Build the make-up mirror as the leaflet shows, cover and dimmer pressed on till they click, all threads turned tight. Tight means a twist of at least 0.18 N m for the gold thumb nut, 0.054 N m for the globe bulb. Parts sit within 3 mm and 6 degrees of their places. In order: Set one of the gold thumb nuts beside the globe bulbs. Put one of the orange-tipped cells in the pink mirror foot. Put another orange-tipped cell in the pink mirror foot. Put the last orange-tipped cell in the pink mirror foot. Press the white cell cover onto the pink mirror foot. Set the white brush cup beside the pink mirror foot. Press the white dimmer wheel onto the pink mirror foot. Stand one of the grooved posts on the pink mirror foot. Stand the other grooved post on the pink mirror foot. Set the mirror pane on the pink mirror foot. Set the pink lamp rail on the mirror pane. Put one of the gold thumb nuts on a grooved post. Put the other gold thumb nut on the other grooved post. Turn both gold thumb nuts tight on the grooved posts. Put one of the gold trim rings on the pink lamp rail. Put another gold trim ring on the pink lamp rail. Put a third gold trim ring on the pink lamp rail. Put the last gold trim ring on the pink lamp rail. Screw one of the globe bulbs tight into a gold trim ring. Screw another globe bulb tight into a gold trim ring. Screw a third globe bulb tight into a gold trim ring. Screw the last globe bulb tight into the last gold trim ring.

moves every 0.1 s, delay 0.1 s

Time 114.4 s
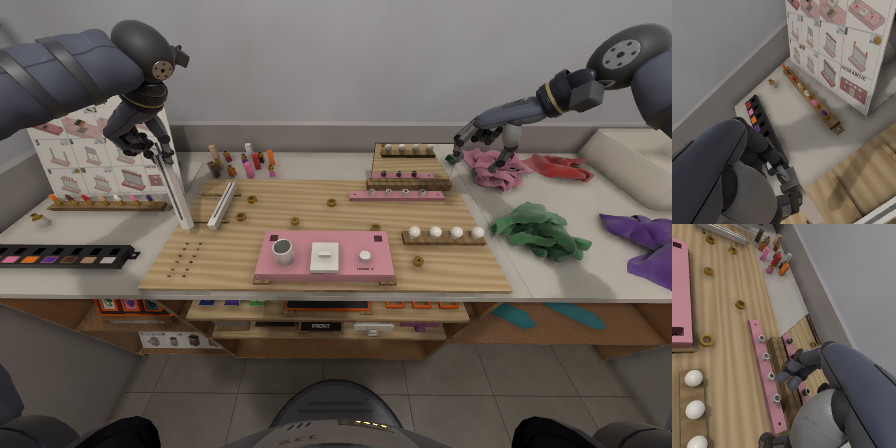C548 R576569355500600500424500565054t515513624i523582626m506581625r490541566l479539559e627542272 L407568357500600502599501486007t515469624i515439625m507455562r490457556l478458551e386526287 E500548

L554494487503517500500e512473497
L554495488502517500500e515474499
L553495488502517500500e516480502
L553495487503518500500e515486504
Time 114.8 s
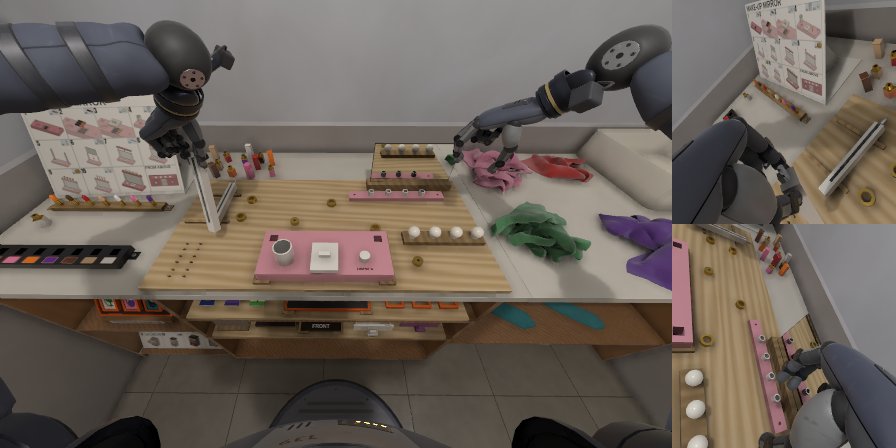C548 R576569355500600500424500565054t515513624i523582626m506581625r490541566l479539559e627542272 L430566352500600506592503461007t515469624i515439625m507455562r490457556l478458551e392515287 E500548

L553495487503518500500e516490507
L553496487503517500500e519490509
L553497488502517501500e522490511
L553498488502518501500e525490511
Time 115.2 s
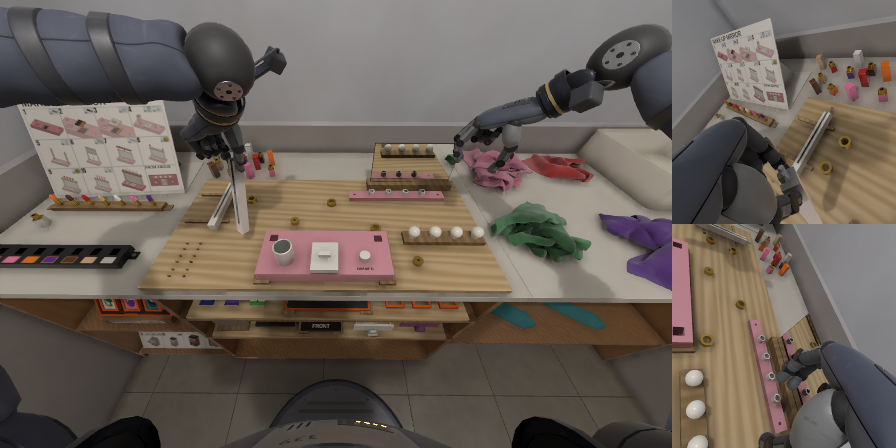C548 R576569355500600500424500565054t515513624i523582626m506581625r490541566l479539559e627542272 L453565347501599511579506439007t515469624i515439625m507455562r490457556l478458551e400511291 E500548

L553498487503518501500
L553498487503517501500
L553499487503517502500
L554500488503517502500e534492510
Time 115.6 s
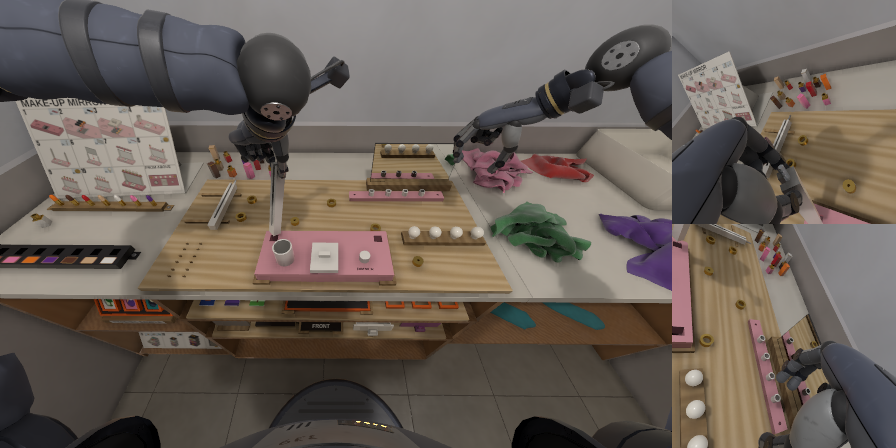C548 R576569355500600500424500565054t515513624i523582626m506581625r490541566l479539559e627542272 L475564341501599515560511421007t515469624i515439625m507455562r490457556l478458551e412507296 E500548

L554500488503518502500e535492508
L553499488504518502500e535494507
L553499487504517502500e536499509
L552500487503517503500e536503510
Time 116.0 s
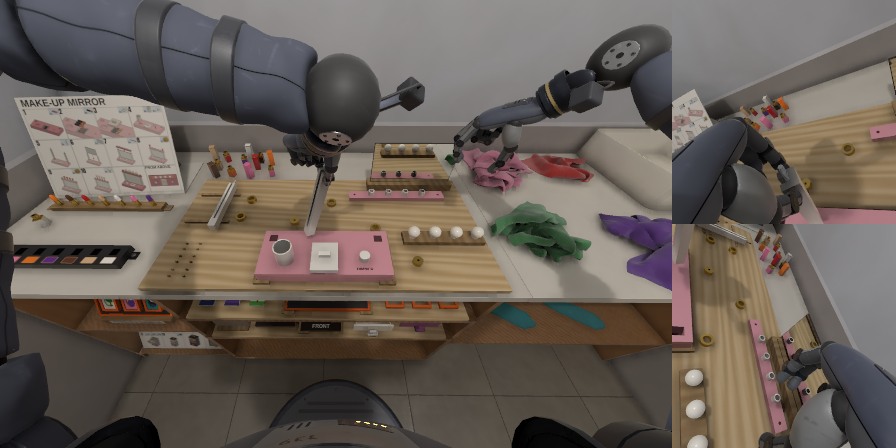C548 R576569355500600500424500565054t515513624i523582626m506581625r490541566l479539559e627542272 L496564337502598519540516410007t515469624i515439625m507455562r490457556l478458551e424505298 E500548

L552500488503517503500e537502507
L551500488503516503500e537500503
L549501488503516503500e536500501
L546502489503515502500e533503501
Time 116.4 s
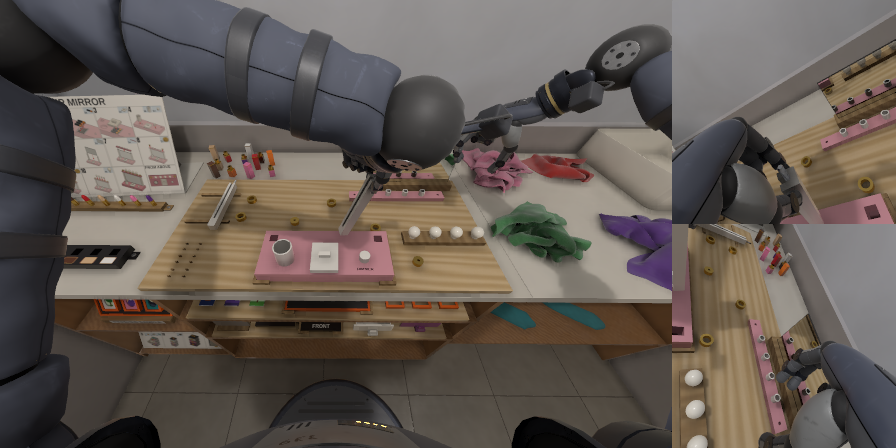C548 R576569355500600500424500565054t515513624i523582626m506581625r490541566l479539559e627542272 L518564332502597522517522404007t515469624i515439625m507455562r490457556l478458551e440505301 E500548

L543504490503514502500e529513506
L533506492502511502500e523522511
L523509494502508501500e516524512
L512507497501504500500e509516508
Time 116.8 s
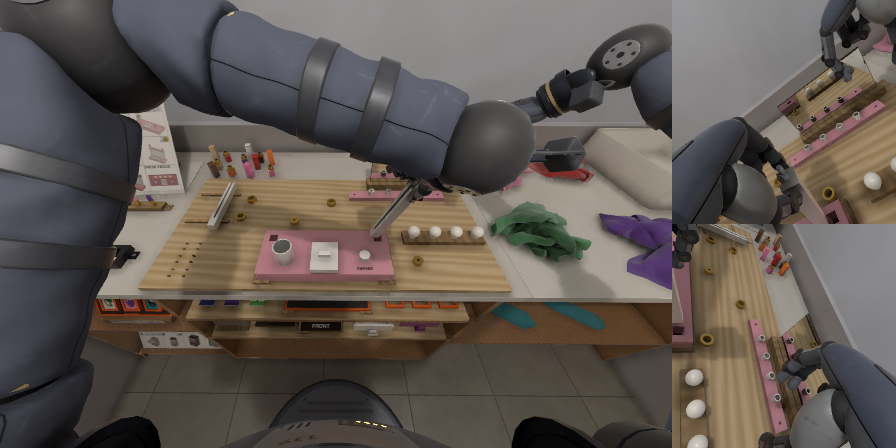C548 R575569355500600500424499565054t515513624i523582626m506581625r490541566l479539559e626542272 L534566328503597525498525403007t516469624i515439625m507455562r490457556l478458551e453510303 E500548

hold
hold
L499500499
hold
